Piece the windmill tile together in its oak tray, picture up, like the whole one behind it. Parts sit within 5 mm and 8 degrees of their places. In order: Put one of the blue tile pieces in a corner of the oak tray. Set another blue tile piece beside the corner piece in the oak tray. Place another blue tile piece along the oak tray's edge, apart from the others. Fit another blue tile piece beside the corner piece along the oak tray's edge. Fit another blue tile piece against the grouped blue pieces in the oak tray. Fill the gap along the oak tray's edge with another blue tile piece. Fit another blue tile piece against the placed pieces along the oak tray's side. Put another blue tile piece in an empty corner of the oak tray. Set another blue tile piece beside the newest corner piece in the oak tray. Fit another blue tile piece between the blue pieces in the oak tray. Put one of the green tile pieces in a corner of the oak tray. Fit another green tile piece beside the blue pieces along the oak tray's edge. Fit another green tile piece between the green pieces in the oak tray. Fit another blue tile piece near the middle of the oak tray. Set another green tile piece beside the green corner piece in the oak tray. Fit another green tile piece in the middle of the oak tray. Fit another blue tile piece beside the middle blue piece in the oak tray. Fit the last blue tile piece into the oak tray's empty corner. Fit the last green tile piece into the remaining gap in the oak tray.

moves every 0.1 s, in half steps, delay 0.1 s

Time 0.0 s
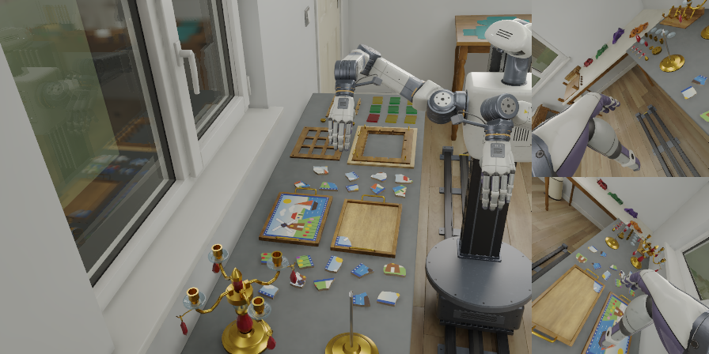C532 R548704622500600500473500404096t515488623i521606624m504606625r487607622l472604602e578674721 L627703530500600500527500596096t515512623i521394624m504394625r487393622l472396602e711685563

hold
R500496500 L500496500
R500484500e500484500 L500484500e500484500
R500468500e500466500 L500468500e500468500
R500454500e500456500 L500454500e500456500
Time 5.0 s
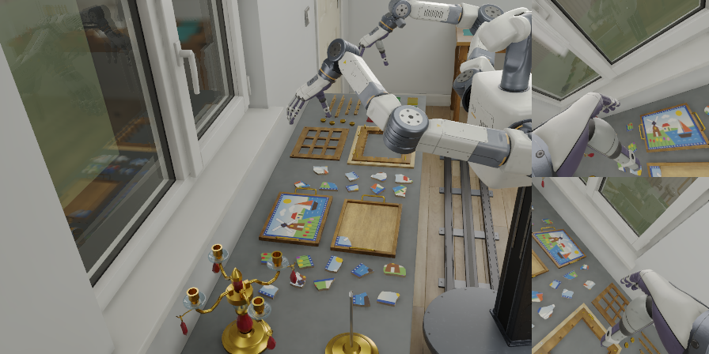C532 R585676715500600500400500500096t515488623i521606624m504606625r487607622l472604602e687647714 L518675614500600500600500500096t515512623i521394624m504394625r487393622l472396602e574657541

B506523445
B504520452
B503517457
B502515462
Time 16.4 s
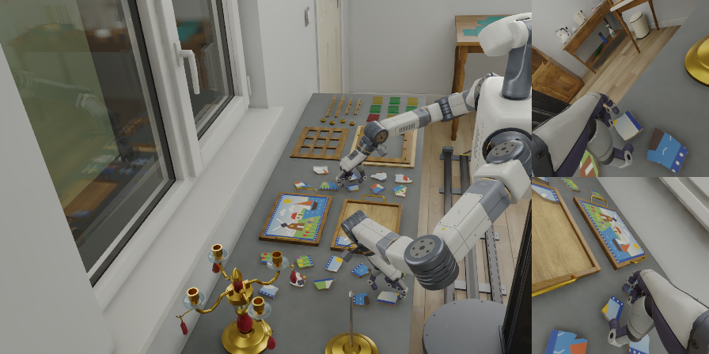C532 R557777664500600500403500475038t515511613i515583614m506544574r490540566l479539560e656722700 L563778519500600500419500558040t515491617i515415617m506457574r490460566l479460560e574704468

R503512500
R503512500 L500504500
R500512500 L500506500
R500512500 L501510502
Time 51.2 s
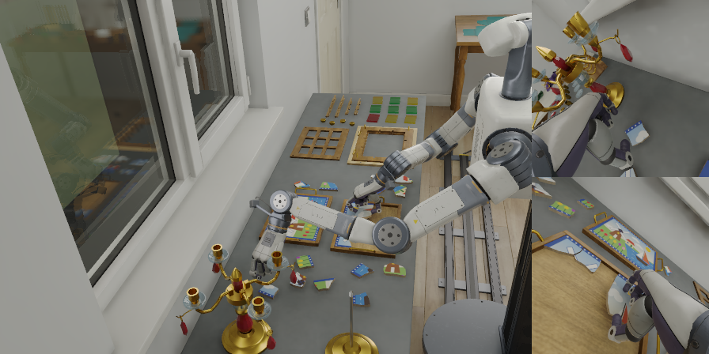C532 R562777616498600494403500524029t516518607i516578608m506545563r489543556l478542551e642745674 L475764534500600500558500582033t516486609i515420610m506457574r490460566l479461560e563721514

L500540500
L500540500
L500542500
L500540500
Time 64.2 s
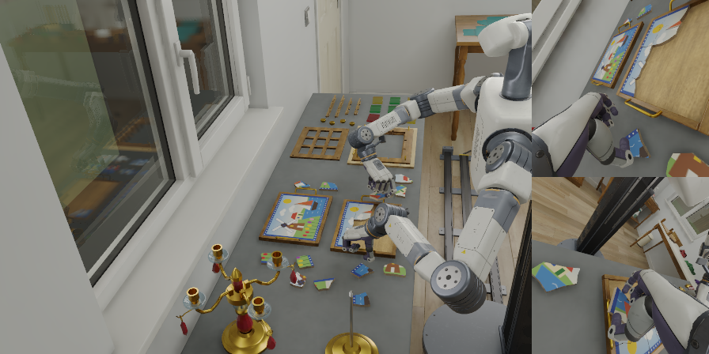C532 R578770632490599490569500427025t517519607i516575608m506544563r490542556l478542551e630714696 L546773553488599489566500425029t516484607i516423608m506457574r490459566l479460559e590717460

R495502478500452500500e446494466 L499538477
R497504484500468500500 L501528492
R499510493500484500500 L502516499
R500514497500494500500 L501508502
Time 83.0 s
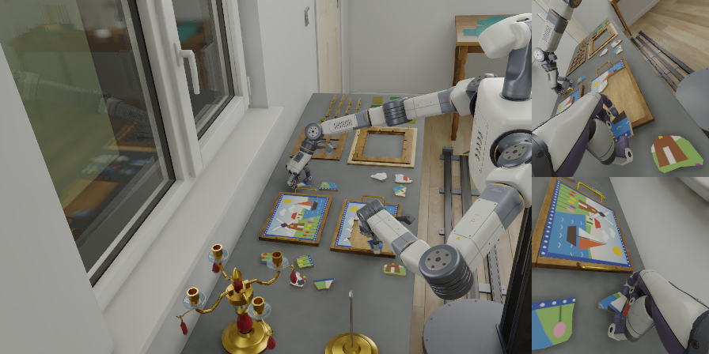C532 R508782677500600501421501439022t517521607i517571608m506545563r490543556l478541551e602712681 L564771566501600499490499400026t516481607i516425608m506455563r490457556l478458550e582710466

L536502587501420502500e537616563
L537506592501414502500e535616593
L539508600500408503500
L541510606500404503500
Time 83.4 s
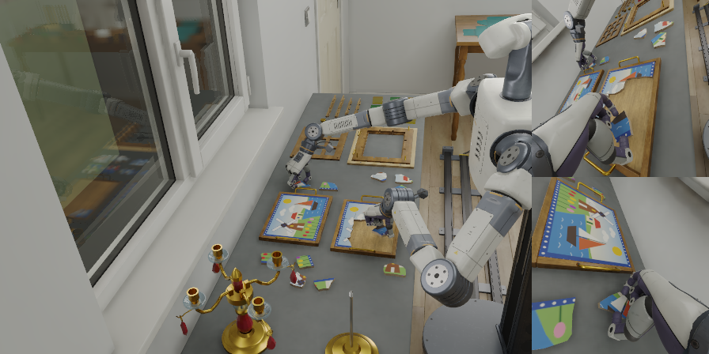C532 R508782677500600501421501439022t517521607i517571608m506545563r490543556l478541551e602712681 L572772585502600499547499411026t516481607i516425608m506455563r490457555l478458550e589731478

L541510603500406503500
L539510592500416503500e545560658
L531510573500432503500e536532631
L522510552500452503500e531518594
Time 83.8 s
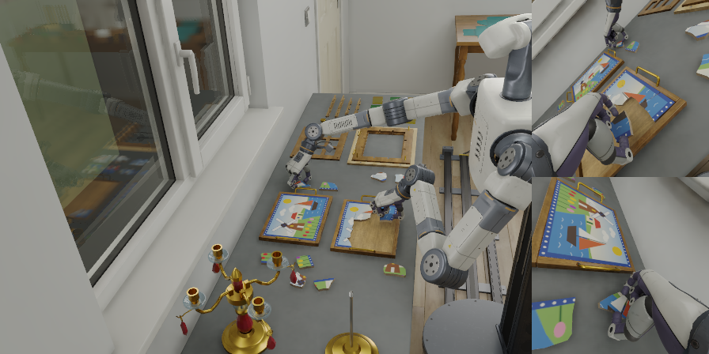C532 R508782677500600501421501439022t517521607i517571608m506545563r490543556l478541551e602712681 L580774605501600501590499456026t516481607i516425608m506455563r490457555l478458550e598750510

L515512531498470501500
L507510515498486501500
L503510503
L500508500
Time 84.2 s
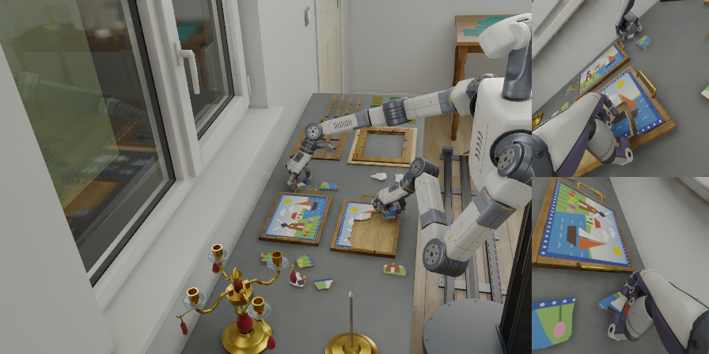C532 R508782677500600501421501439022t517521607i517571608m506545563r490543556l478541551e602712681 L582776611500600500597500474026t516481607i516425608m506455563r490457555l478458550e603752524

hold
hold
hold
L499504498
L499506498
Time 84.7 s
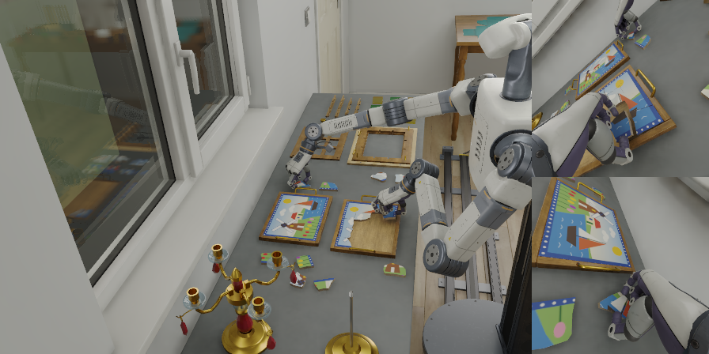C532 R508782677500600501421501439022t517521607i517571608m506545563r490543556l478541551e602712681 L582777611500600500597500474026t516481607i516425608m506455563r490457555l478458550e603752524

L500506500502500499500
hold
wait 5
L500500503
L501500504
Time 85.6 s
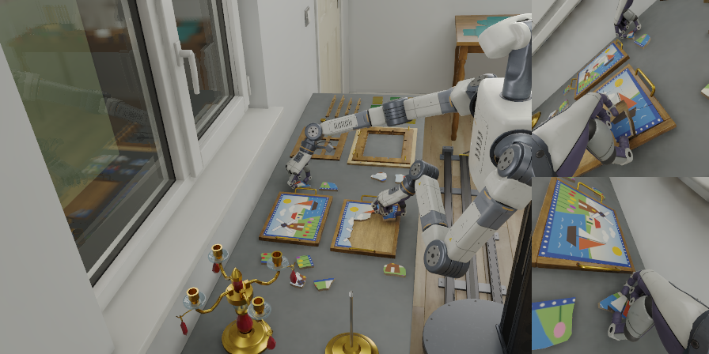C532 R508782677500600501421501439022t517521607i517571608m506545563r490543556l478541551e602712681 L582778611500600501597500474026t516481607i516425608m506455563r490457555l478458550e604753523

L503504503
L501506502
L500508500
L500506500
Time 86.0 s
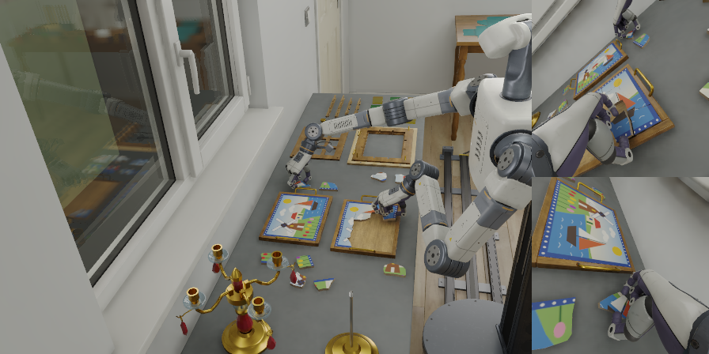C532 R508782677500600501421501439022t517521607i517571608m506545563r490543556l478541551e602712681 L583778611500600501597500474026t516481607i516425608m506455563r490457555l478458550e604753524

L501506502
L501506502
L503504500
L503502500
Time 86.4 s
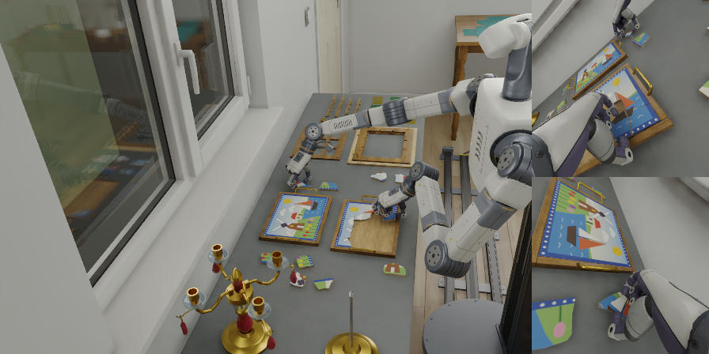C532 R508782677500600501421501439022t517521607i517571608m506545563r490543556l478541551e602712681 L583780611500600501596500474026t516481607i516425608m506455563r490457555l478458550e604753523

hold
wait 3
Lt499489496
hold
Rt501512495i501489496
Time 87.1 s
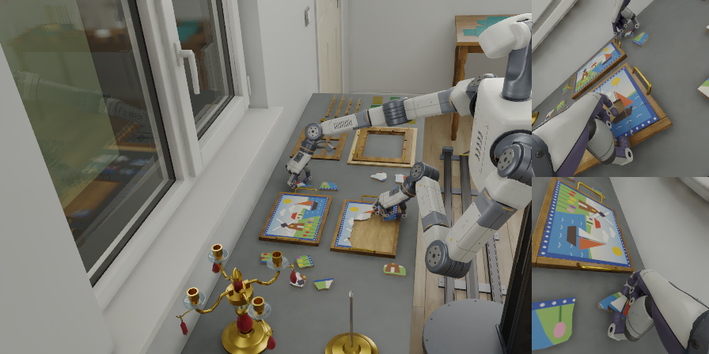C532 R508782677500600501421501439022t517521607i517571608m506545563r490543556l478541551e602712681 L583780611500600501597500474026t516481607i516425608m506455563r490457555l478458550e605753523

hold
hold
Lt500494498i501507498
Lt501500500i500501500
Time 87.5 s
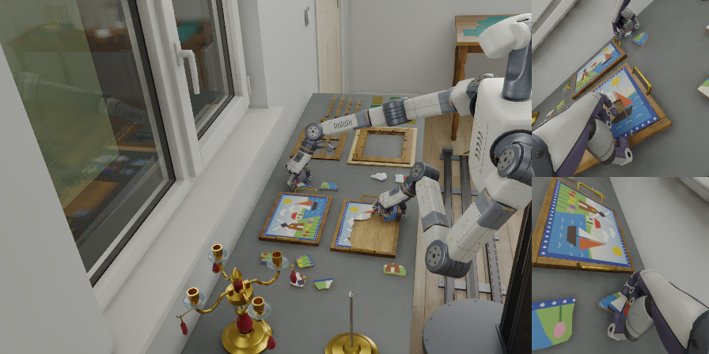C532 R508782677500600501421501439022t517521607i517571608m506545563r490543556l478541551e602712681 L583780611500600501597500474026t516481607i516425608m506455563r490457555l478458550e605753523

Lt499502501i500498500
Lt499504502i499496500
Lt499503501m500500501r500501501l500500501
Lm500501504r500502502l501502502
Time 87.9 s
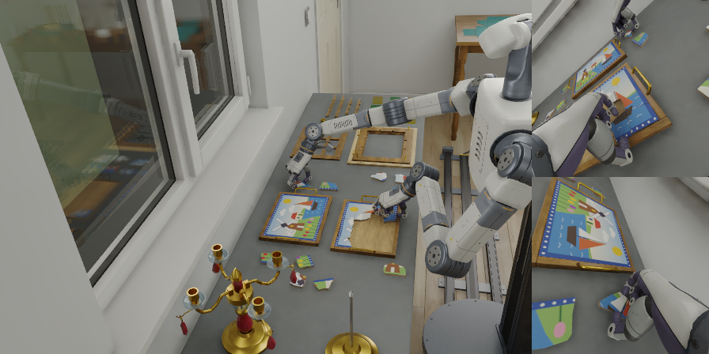C532 R508782677500600501421500439022t517521607i517571608m506545563r490543556l478541551e602712681 L583780611500600501597500474028t515482608i516423608m506455563r490457555l478458550e605753523

Li500499500r500502502
Lt500501500l500500501
R498498501 L500498500r500500501l500500501
R498494501 L500494500
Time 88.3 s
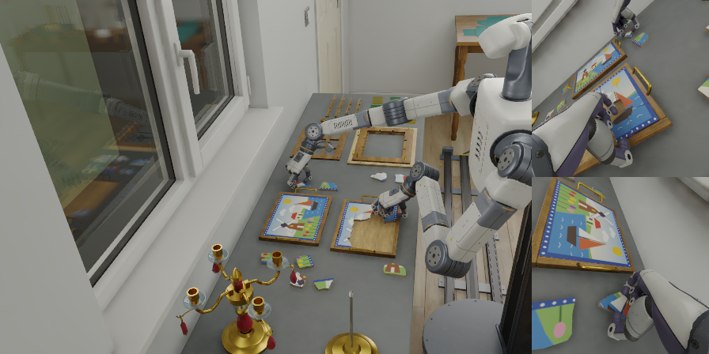C532 R508782677500600501421500439022t517521607i517571608m506545563r490543556l478541551e602712681 L583780611500600501597500474030t515484608i516421608m506456566r490459558l479460552e605753524

R500484500 L500486500m500500501r500500502l500500502
R500472500 L500476500m500500504r500501504l501501502
R500464500 L486474496m500500506r500501504l501502503
R500460500 L459480485500498500500m500500505r500501504l501502503
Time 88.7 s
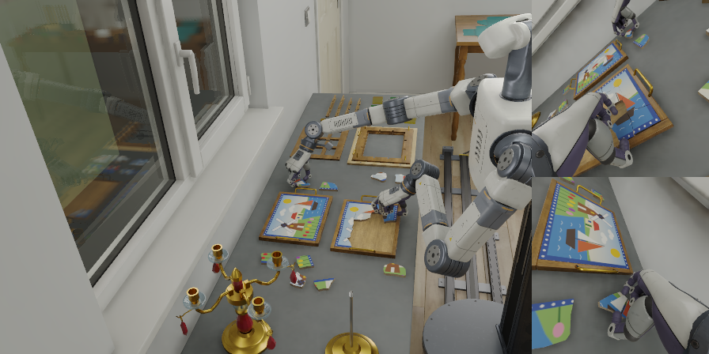C532 R508779677500600501421501439021t517522607i517571608m506545563r490543556l478541551e603711682 L583777611500600501597500474031t515484608i516421608m506457568r490459560l478460554e604753524

R510462490499504498500 L423488470500496500500m500500504r500500504l500500502e464482472
R527472473500510500500 L389490457500494500500r500500502l500500502e453474461
R550484451500518500500e564486559 L372490452498494501500r500500502e453472459
R569492433500524500500e572482560 L374490451500494500500l500500502e458472462
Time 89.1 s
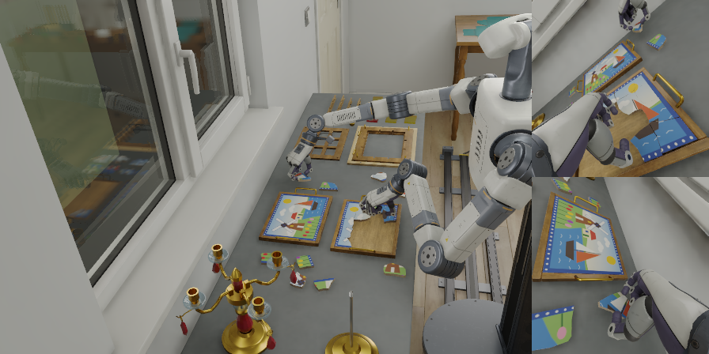C532 R510772675500600501419501442021t517522607i517571608m506545563r490543556l478541551e608708688 L568774606500600501597500476031t515484608i516421608m506457574r490460565l479461557e598749519

R583498418497528500500e569482552 L377492451500494500500e461472465
R591500406497532500500e564490540 L370494449501494502500e460468471
R593500402497534500500 L364494449500492503500e460466476
R592500401497534500500 L364494449498492501500e460464483
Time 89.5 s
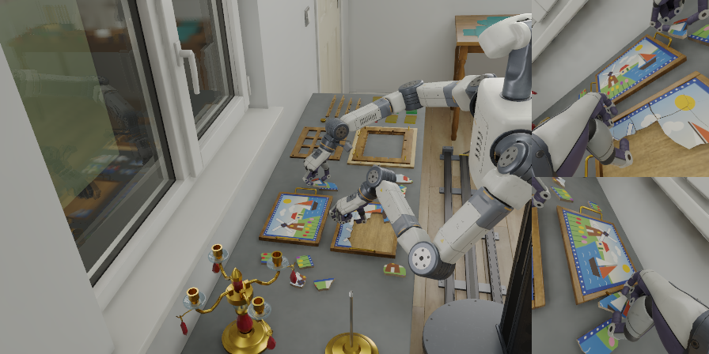C532 R527771659500600501409501459021t517522607i517571608m506545563r490543556l478541551e622705700 L542772595501600500598500480031t515484608i516421608m506457574r490460566l478461559e589743512

R593502402499534498500 L363496447500494500500e460462489
R593506402500534500500 L363496447501494502500e461460496
R590510405500534500500 L365498446501492502500e460458505
R592512404498534501500 L363498447500492503500
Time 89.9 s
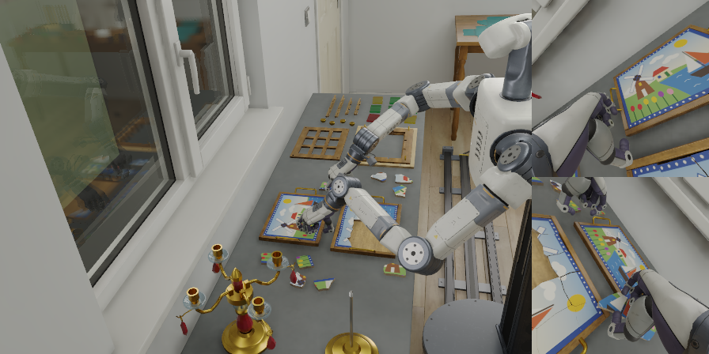C532 R546772639500600501402501482021t518522607i517571609m506545563r490543556l478541551e629709701 L513771584501600500599499485031t515484608i516421608m506457574r490460566l478461559e580735510

R588512409498532501500 L368500450498494501500
R577512421500528500500t499511496i502488495 L388500458498496501500
R563514435499524498500 L407500465500496503500
R546514455499518498500 L434502477500496503500
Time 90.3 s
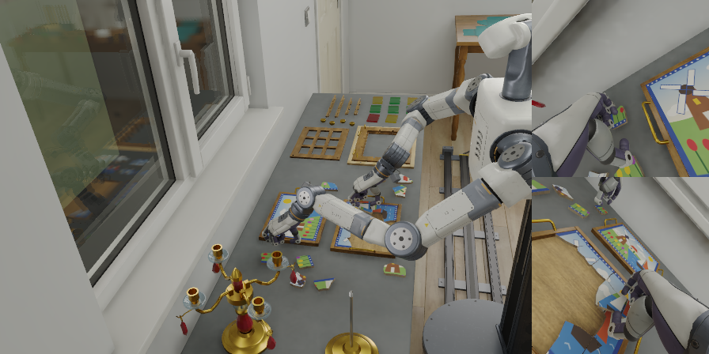C532 R565774620499600500400499505021t518522606i517571609m506545563r490543556l478541551e629723693 L486771574501600500599499490031t515484608i516421608m506457574r490460566l478461559e572725515

R530514470502510499500 L459502485
R513510487502504499500 L483504496
hold
hold
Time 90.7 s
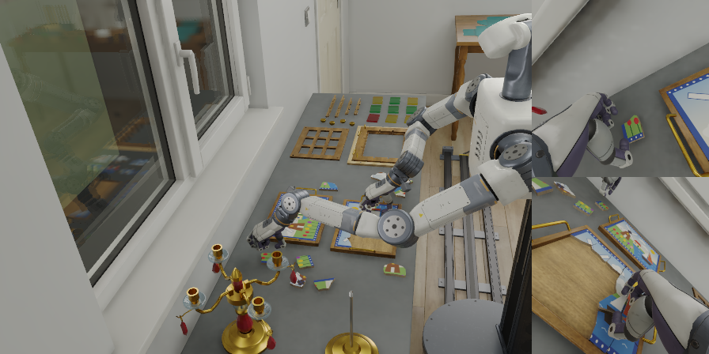C532 R572777613500600500401500514021t517522606i517571609m506545563r490543556l478541551e628730688 L476771570500600500600500492031t515484608i516421608m506457574r490460566l478461559e569720520

R500500500 L501500502500500500500
hold
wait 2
Lt501501501i500499503
Lt502506509i499492511
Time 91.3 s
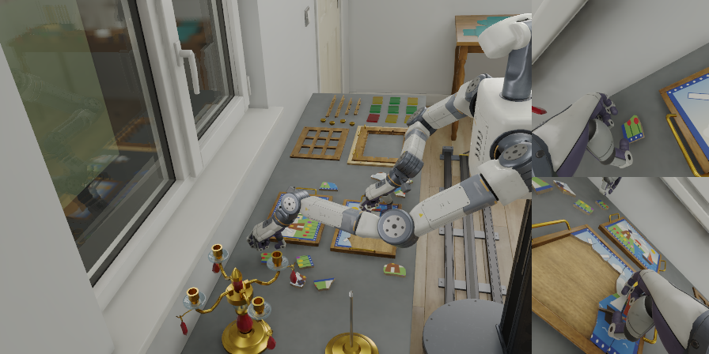C532 R572777613500600500401500514021t517522606i517571609m506545563r490543556l478541551e628730688 L476771570500600500600500492031t515484608i516421608m506457574r490460566l478461559e569720520

Lt504515514i499482515
Lt498523513i500478511
Lt498520506i501487505
Lt500512501
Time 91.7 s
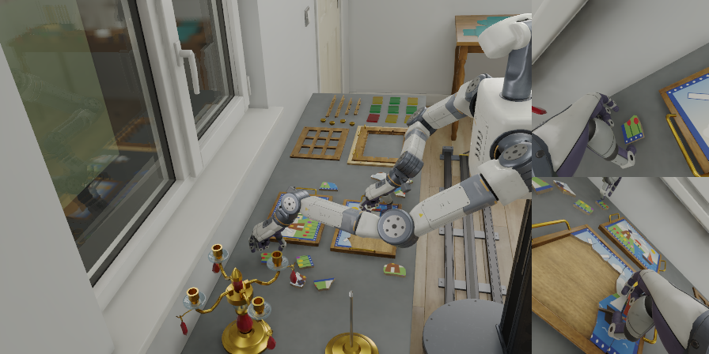C532 R572777613500600500401500514021t517522606i517571609m506545563r490543556l478541551e628730688 L476771570500600500600500492055t518499622i514402624m506457574r490460566l478461559e569720520

Lt499505499i500497499
Li500497499
hold
hold
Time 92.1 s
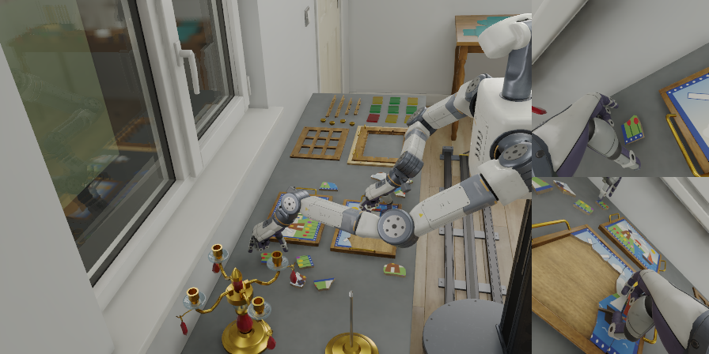C532 R572777613500600500401500514021t517522606i517571609m506545563r490543556l478541551e628730688 L476771570500600500600500492071t515512623i515395624m506457574r490460566l478461559e569720520

R500500500498500501500 L500502500t500498501i500502501
R501502502487500503500 L500504500t500483501i500519502
R503502503475500505500 L500506500t500484501i500518502
R504502505480500504500 L500506500t501488500
R503502503490500500500 L501506502i500509499
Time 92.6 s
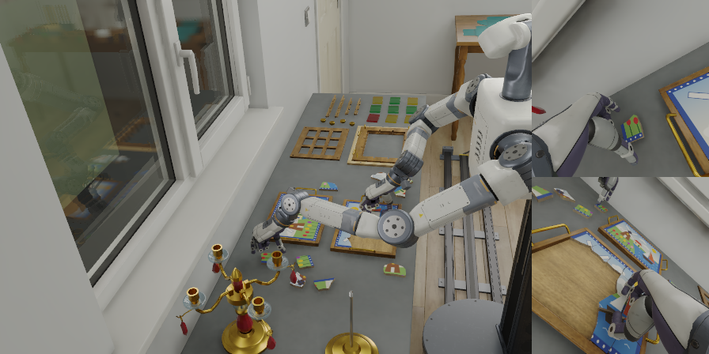C532 R572777613498600491401499514021t517522606i517571609m506545563r490543556l478541551e632728691 L476772570500600500600500492053t514501624i515410626m506457574r490460566l478461559e569720520

R500500500 L500508500t500498499i500504500
L499508498t500498498i500505500
L500506500t500499500
L500506500t500497500i500507500m500500499
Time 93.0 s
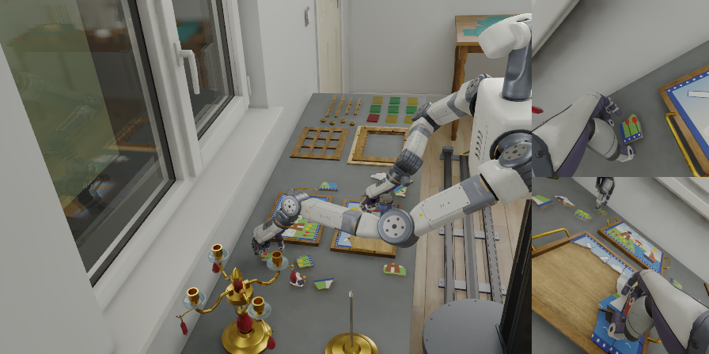C532 R572777613498599487401500514021t517522606i517571609m506545563r490543556l478541551e634727692 L476773570500600500600500492043t515495625i515417625m506457574r490460566l478461559e569720520

L500508500t500497500i500501500m499500500
L500508500m500500501
L500506500t500497500m500500501
L500506500t500497500
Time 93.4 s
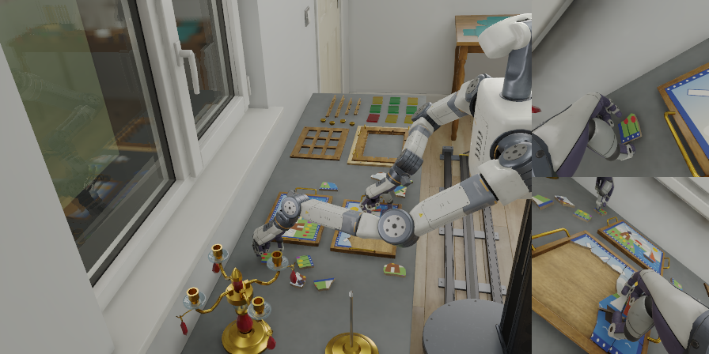C532 R572777614498599487401500514021t517522606i517571609m506545563r490543556l478541551e634727692 L476775570500600500600500492038t515491625i515420625m506457574r490460566l478461559e569721521

L500506500t500499500i500502500
L500508500t500492499i500509499m500500498r500500499l500499499
L500510500t500498500i500499500m500500499r499500500l500500501
L500512500i500497500
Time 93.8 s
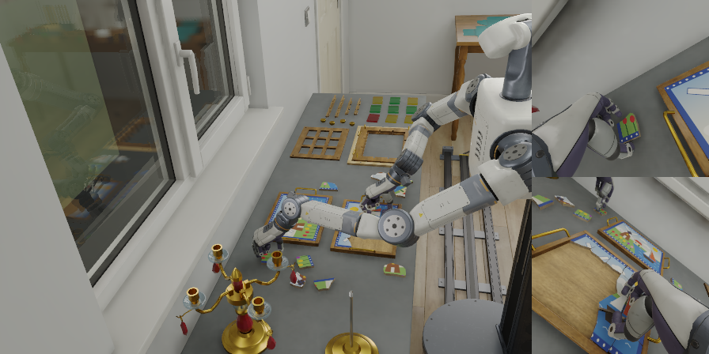C532 R572777614498599487401500514021t517522606i517571609m506545563r490543556l478541551e634727692 L476776570500600500600500492034t515488625i515422625m506457574r490460566l478461559e569721521

L500512500m500500501r500500501
L500510500
L500508500
L500506500
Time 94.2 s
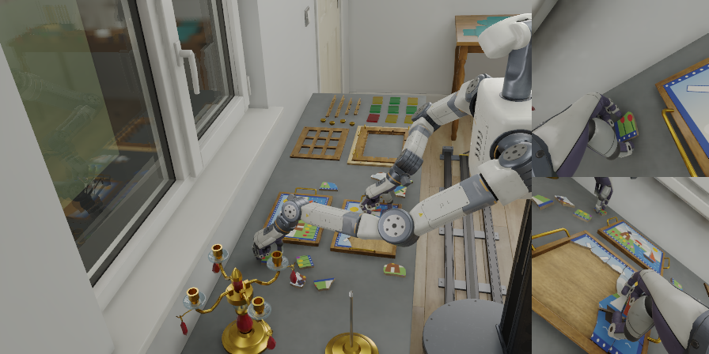C532 R572777613498599487401500514021t517522606i517571609m506545563r490543556l478541551e634727692 L476779570500600500600500492034t515487625i515419625m506457574r490460566l478461560e570721522

hold
hold
hold
R500502500498500501500t498509497 Lt500494500i500505500
R500502500496498501500t498508497i502489495
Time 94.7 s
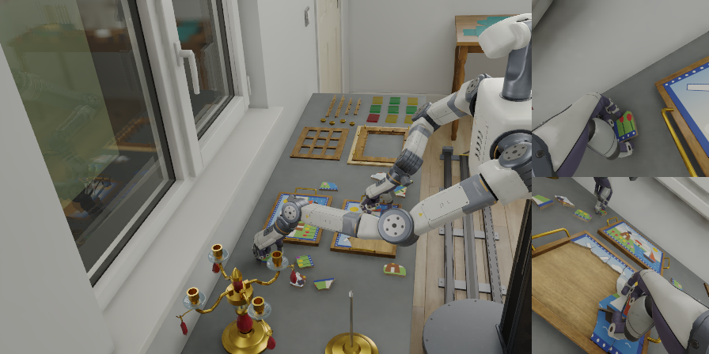C532 R572777613498599487401500514021t517522606i517571609m506545563r490543556l478541551e634727692 L476779570500600500600500492034t515487625i515419625m506457574r490460566l478461560e570721523

R501504502i502490496 Li500505500
R500506500t500507497 Lt500495500i500505500
R500508500 Li500505500
R500508500i501491496 Lt500498500i500502500
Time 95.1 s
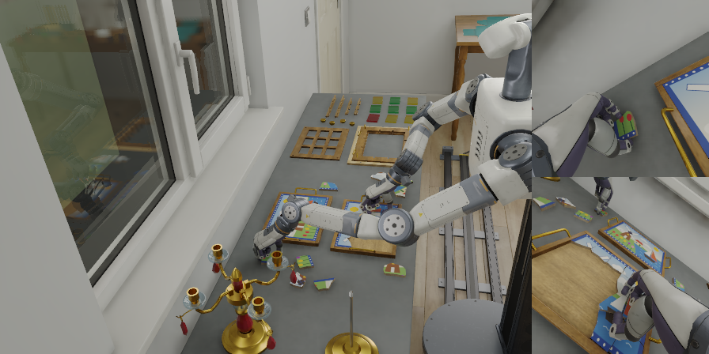C532 R572778614498599485401500513021t515522607i517571609m506545563r490543556l478541551e635727693 L476779570500600500600500492026t515482625i515425625m506457574r490460566l478461560e570721523

R501508502t500506498e498496501 Lt500494499i500506499m500500499r500500498l501499498
R501508502 Lt500489498i501510498m500500497r500500497
R501504504t500506498 Lt500488498i501511498l501499497
Lt501487498i502513498m500500497r500500497
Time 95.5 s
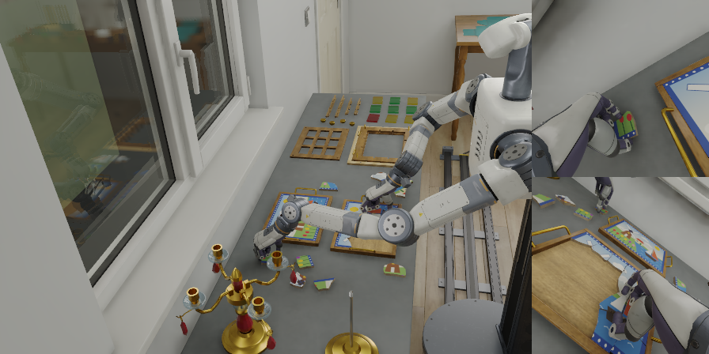C532 R572780614498599485401500513021t516522607i517571608m506545563r490543556l478541551e635727693 L476779570500600500600500492024t515481625i515426625m506457573r490460565l479461558e570721523

Ri501492497 Lm500500497r500500497l500500498
Lm500500497r500500497l500500498
Li501512498m500500497r500500497l500500498
hold
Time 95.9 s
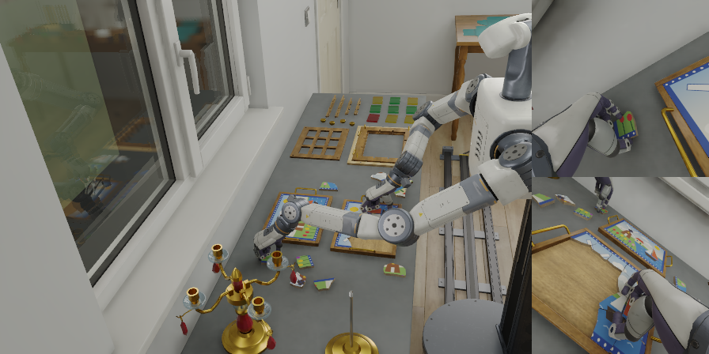C532 R572780614498599485401500513021t516522607i517571608m506545563r490543556l478541551e635727693 L476779570500600500600500492024t515480625i516426625m506457569r490460561l479460556e570721523

Lm500500497r500499497l500499498
hold
Lm500500497l500499498
Lr499499498l500499498
hold
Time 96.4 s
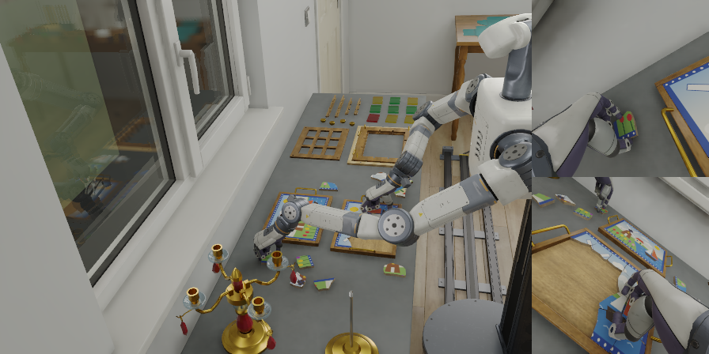C532 R572780614498599485401500513021t516522607i517571608m506545563r490543556l478541551e635727693 L476779570500600500600500492024t515480625i515426625m506456565r490459558l478459552e570721523

Rt500503499i501496499 L500496500m500499499r500499499
Rt500501500i500499500 L500492500
R501498502t500498500i500502500 L500484500m500499499r500498499
R501492502t499495500i499505500 L500476500
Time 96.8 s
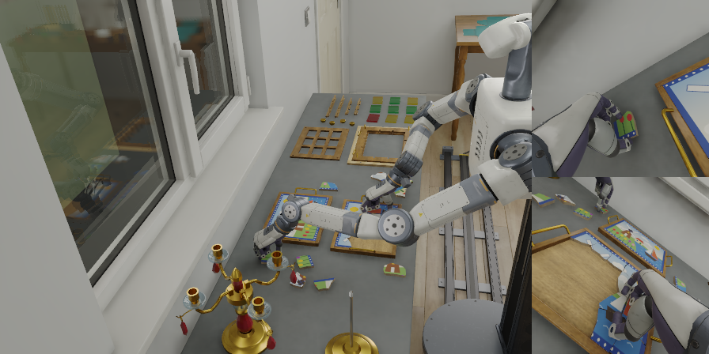C532 R572780614498599485401500513022t516522607i517571609m506545563r490543556l478541551e635727693 L476778570500600500600500492024t515480625i515426625m506456563r490458556l478458551e570721522

R500484500t498491504i498511504m500499503r500499502l500499501 L516472500502500499500
R499472498t499492506i499510506m500500506r500496503l501497503 L541474500500500497500
R492464512500490500500m500500506r500499505l501498505 L578480500499502496500e523536437
R475460536503470500500t500497503i500502502m500500506r500499504 L612478501499504493500e534544425
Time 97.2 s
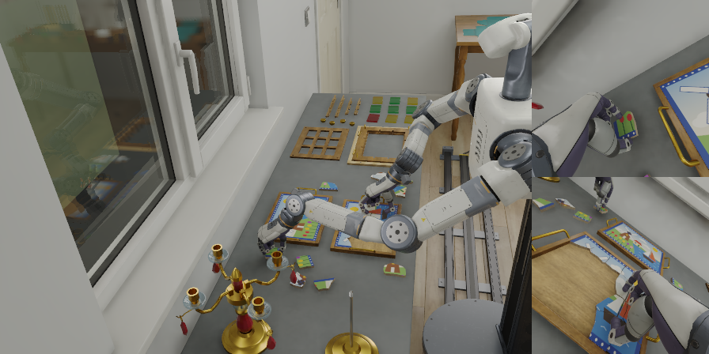C532 R572776614498599485401500512036t515513611i515582614m506544567r490540558l478539553e635726694 L482773570501600500600499492025t515480625i515426625m506455563r490457556l478458551e571723518

R460468562504452499500m500499505r500501505l500500502 L626480502499504493500e540544428
R448484579507438499500m500499504r500499505l500501503 L619482503499504493500e537536444
R443496586506432501500 L606486503499504493500e532526458
R445498581504436502500r500500502l500500503e494422528 L593490503499502493500e527520467
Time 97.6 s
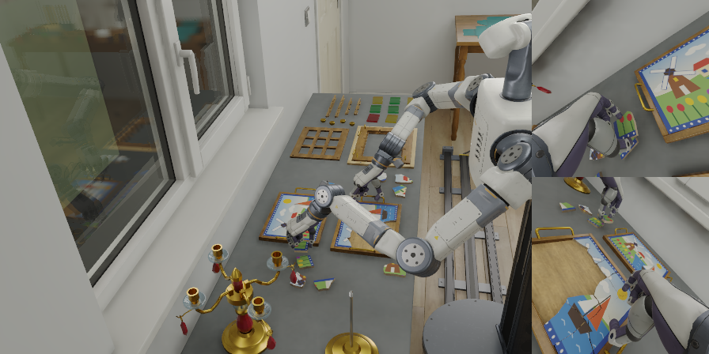C532 R564771628503599490403501475037t515511613i515583614m506543573r490540564l478539557e636711703 L506769571505600499599495489025t515480625i515426625m506455563r490457556l478458551e578732504

R450498572503444503500r500500501 L582492502499502493500
R455498565504448505500 L575494500499502493500
R457500564504448505500 L572494500
R458504566503448503500 L575496503499502496500
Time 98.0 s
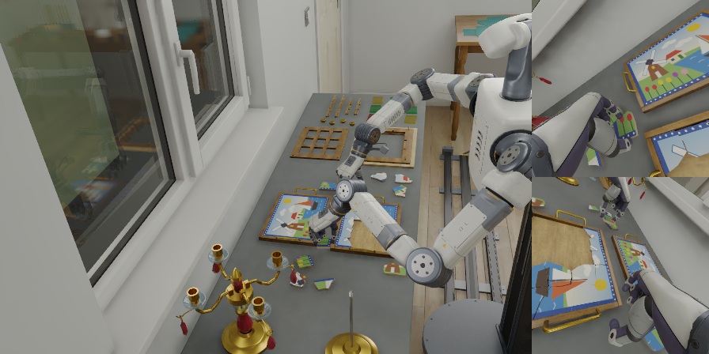C532 R553771643505600494421500439037t515511613i515583614m506543574r490540566l478539559e634698707 L524767571508600499599492488025t515480625i515426625m506455563r490457556l478458551e584736498

R457508564503446503500m500500501l501500500 L575500503499504496500
R455508565504444505500e465534477 L577500502499504493500
R457512567504442505500e458544468 L588502503499502493500
R453518575504438505500 L612500504499502493500
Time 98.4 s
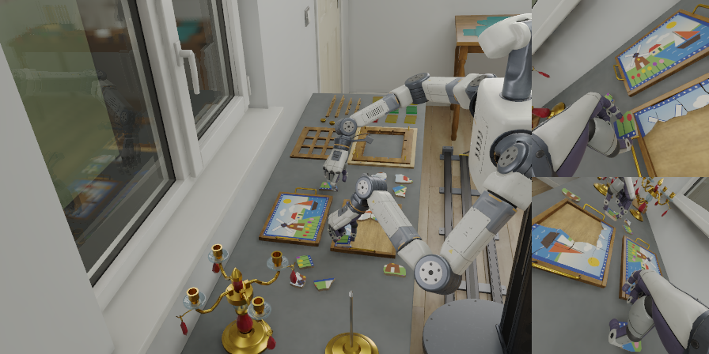C532 R544772657503600498450500414037t515511613i515583614m506543574r490540566l479539559e628701704 L540767571511599499598489486025t515480625i515426625m506455563r490457556l478458551e589739494

R455518571502442506500 L622500503499504493500
R465518552501456504500 L613500502499504493500e531520493
R480522532501474502500 L589500501498502494500
R491522515501488502500 L561500502499502496500
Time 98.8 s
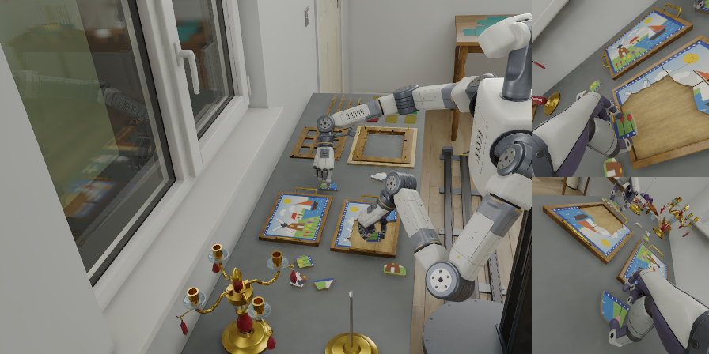C532 R536776670501600499484499401037t515511613i515583614m506543575r490540566l479539559e615707694 L564767572515599498597485484025t515480625i515426625m506455563r490457556l478458551e596744492

R498518507 L538508502t502487498
R501512502 L517518502499502498500
L503526500
L499526498
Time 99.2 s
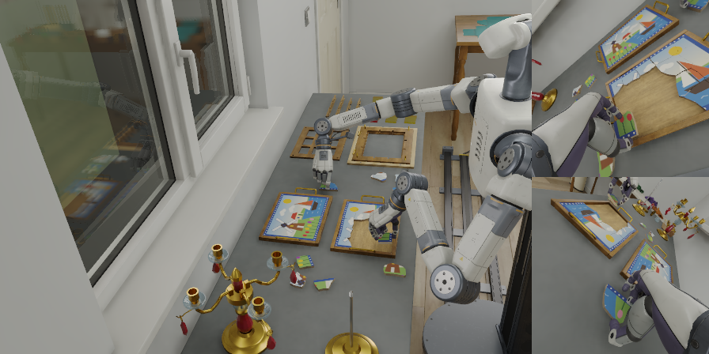C532 R535779671500600499487499401037t515511613i515583614m506543575r490540566l479539559e612709691 L571769572517599497597483483025t516480625i515426625m506455563r490457556l478458551e599747492

L500518500
L500510500
hold
hold
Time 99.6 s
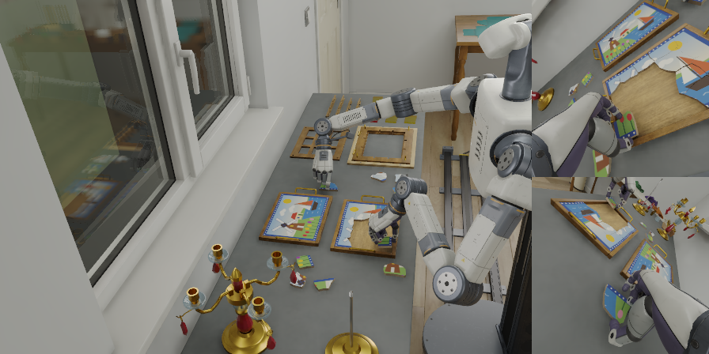C532 R535779671500600499487499401037t515511613i515583614m506543575r490540566l479539559e612709692 L571772572517599497597483483025t516480625i515426625m506455563r490457556l478458551e601747491

hold
R499500498 L499504498500502500500
R497502500501500502500 L499508498
R497508500 L500506500500502500500
R500512500 L500502500500502500500
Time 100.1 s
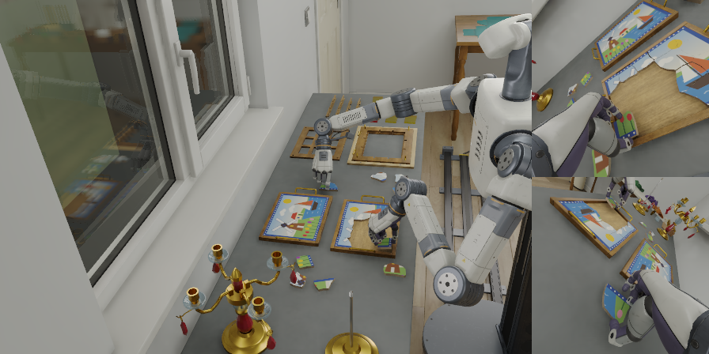C532 R535779671500600500487500401037t515511613i515583614m506543575r490540566l479539559e612709691 L571773572517599497597483482025t516480625i515426625m506455563r490457556l478458551e601747491

R500512500
R500508500
hold
hold
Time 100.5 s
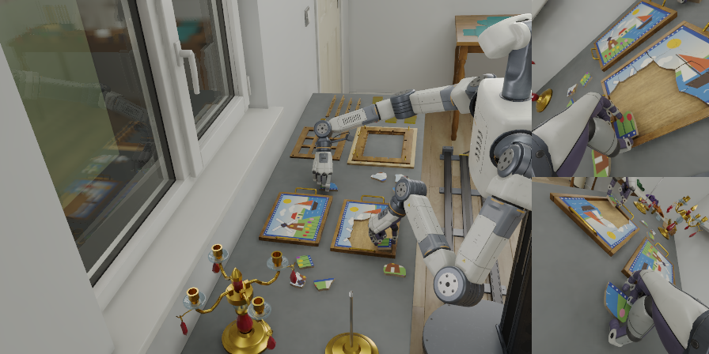C532 R535781671500600500486500401037t515511613i515583614m506543575r490540566l479539559e611710691 L571774572517599497597483481025t516480625i515426625m506455563r490457556l478458551e601747490

hold
R500504500t501505493i501495493 L500500503498500501500
R500506500
Rt501504495i501496495 L500504503
Rt501504498i500496499 L500506500
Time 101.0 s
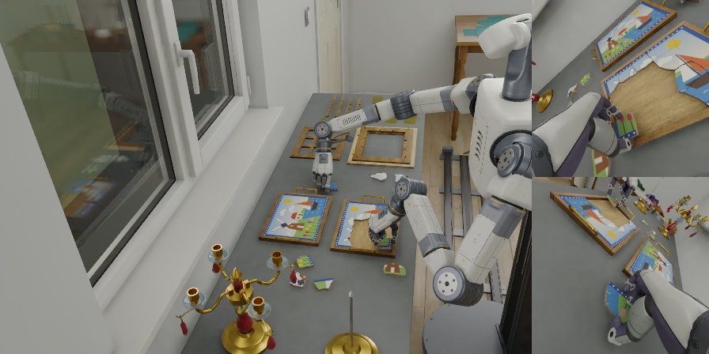C532 R535782671500600500487500401030t515516607i516578608m506543575r490540566l479539559e611710690 L571774572516599496597483481025t516480625i515426625m506455563r490457556l478458551e601747491

Rt501505500i500495500 L500506500
Rt501505500i501495500 L502508499
Rt500502499i500498499m500500499 L502510499
Rt500505498i501496498m500500498r500500498l500500499 L500510497
